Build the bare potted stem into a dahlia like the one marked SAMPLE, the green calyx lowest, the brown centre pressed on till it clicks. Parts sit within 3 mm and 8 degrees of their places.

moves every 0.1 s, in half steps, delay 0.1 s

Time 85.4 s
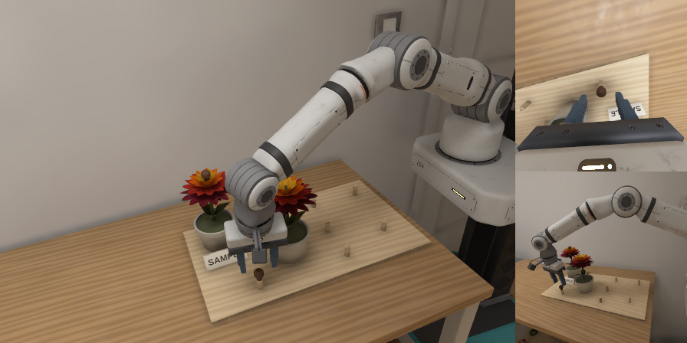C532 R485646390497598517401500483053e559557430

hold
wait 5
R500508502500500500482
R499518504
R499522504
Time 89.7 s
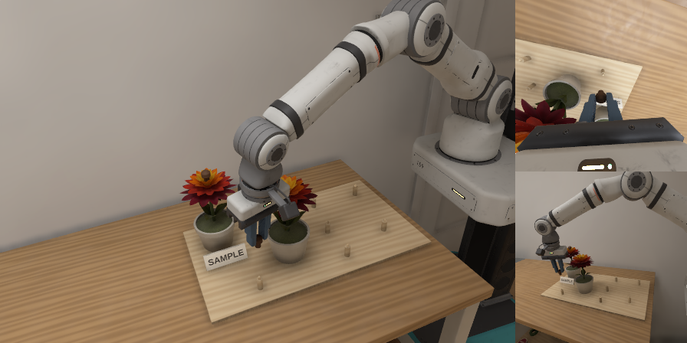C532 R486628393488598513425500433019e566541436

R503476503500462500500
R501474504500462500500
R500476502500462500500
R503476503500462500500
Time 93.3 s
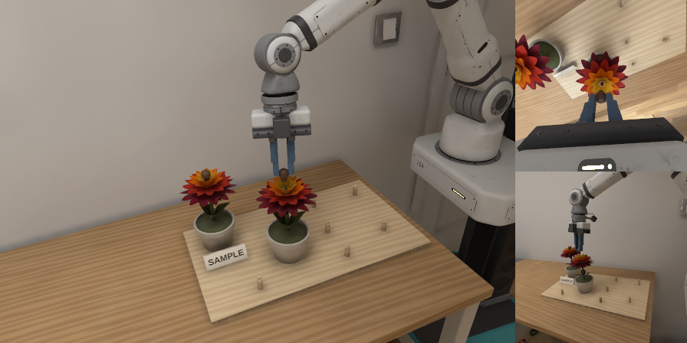C532 R502606414500599483600500500019e583516460

hold
hold
hold
hold
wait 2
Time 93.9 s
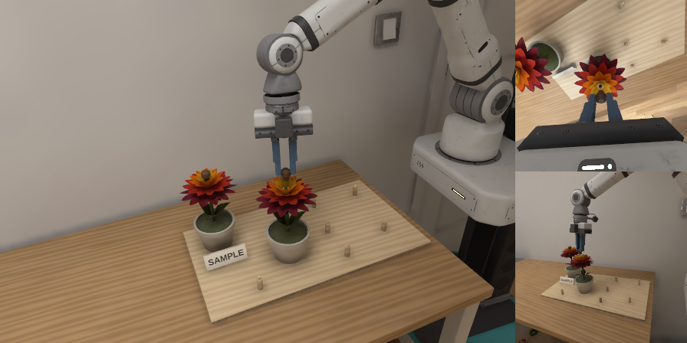C532 R502606415500598483600500500019e583516460

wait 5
R498506500
R498512502
R500514502
R500512502
R500512500
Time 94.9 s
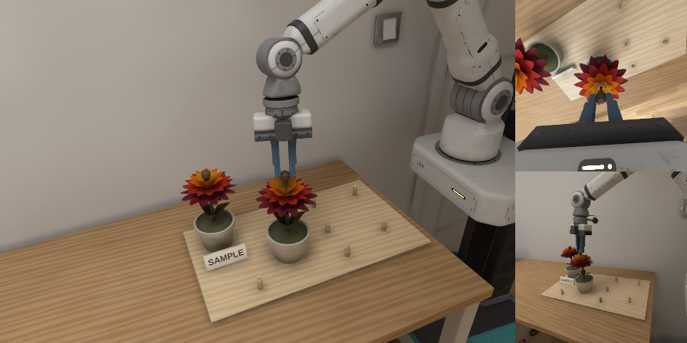C532 R502608415500598483600500500019e582516460

R500512500
R500510500
R500508500
hold
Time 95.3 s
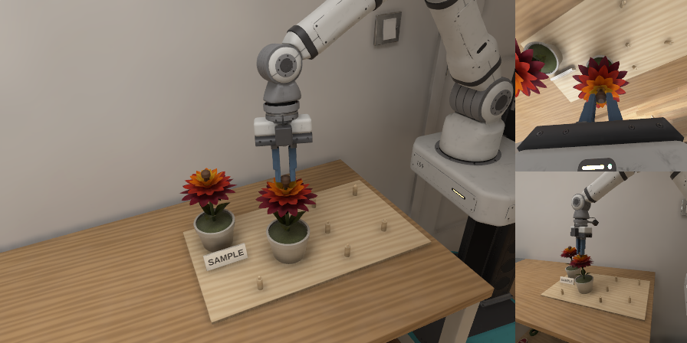C532 R502611415500598483600500500019e582517460

hold
hold
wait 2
R502504500
R502508500
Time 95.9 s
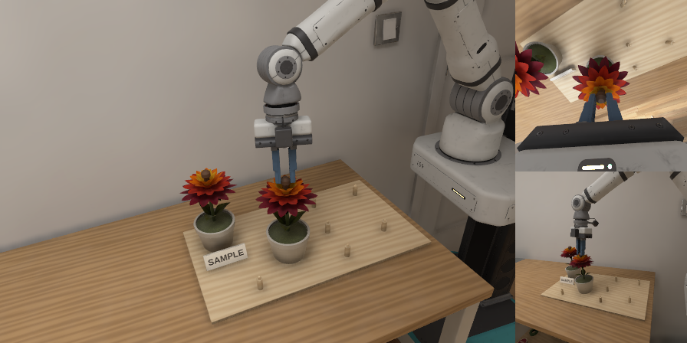C532 R502611415500598483600500500019e581517460

R500510500
R500514500
R500518500
R500522500
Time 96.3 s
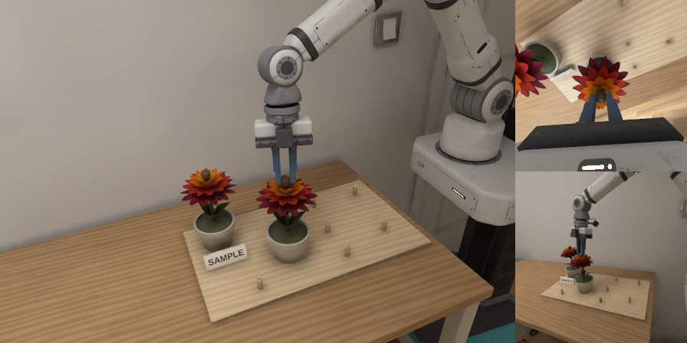C532 R502612415499598482600501500019e581517460

hold
hold
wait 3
R500510500
R500502500
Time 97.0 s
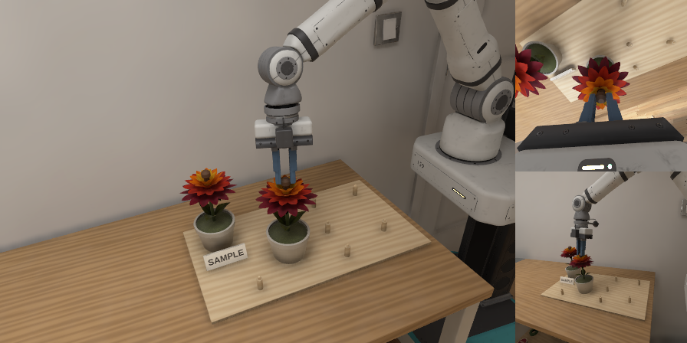C532 R502612415499598482600501500019e581517460

hold
hold
R500500500500500500510
R500500500500500500507
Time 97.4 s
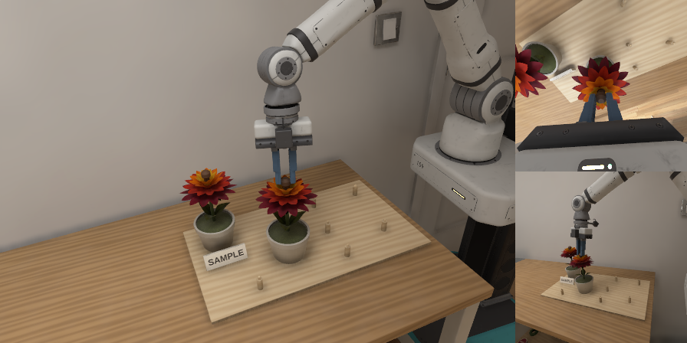C532 R502612415500598482600500500019e581517460

hold
hold
hold
hold
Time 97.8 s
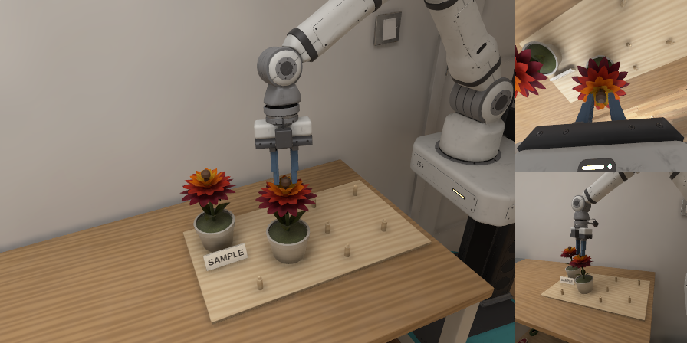C532 R502612415500598482600500500026e581517460

hold
R500490500
R500478500
R500462502
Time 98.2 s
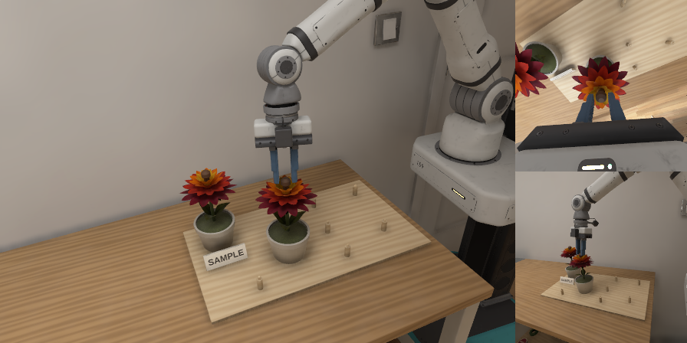C532 R502610415500598482600500500026e582517460

R501450504
R501434512
R501422524
R500424535
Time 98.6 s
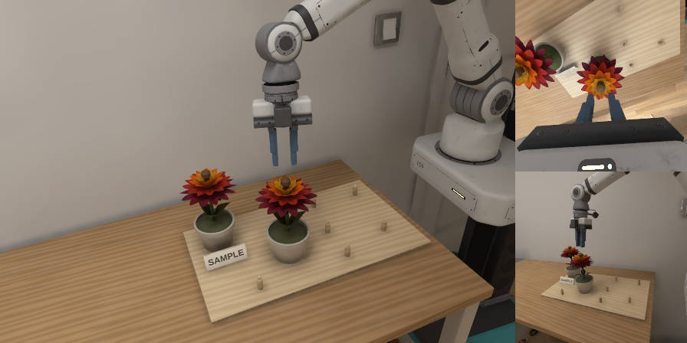C532 R502599417500598482600500500026e585515461

R501440541
R501458533
R501472522
R500486510
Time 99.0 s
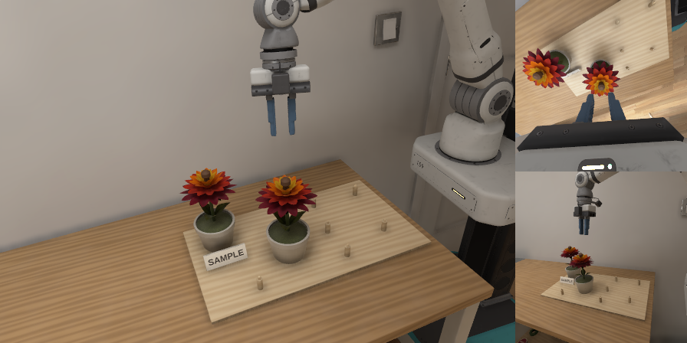C532 R502587425500598482600500500026e589511466

hold
hold
hold
hold
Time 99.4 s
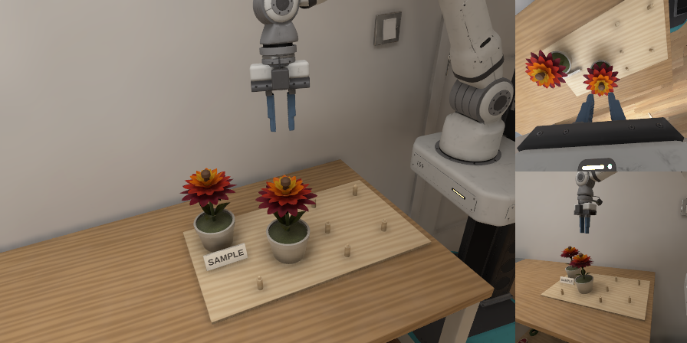C532 R502586425500598482600500500026e589511466

hold
hold
hold
hold
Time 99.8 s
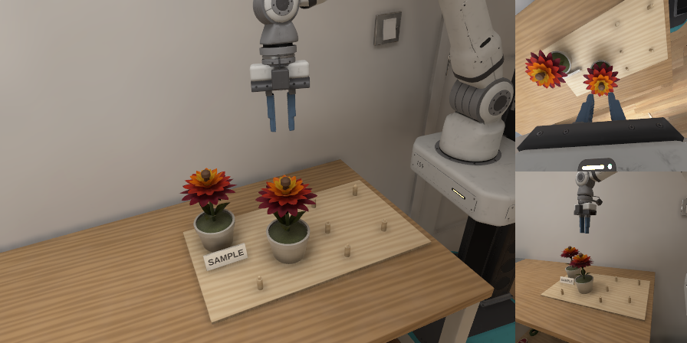C532 R502586425500598482600500500026e589511466

done
